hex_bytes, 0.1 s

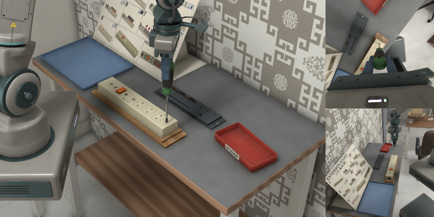R 1 728 1129, -2 100 0, -19 0 -98, 31. Base. Camera 951, -1 60 80, 100 1 0

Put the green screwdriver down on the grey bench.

7FE7FE7CE800800800CD8800800800
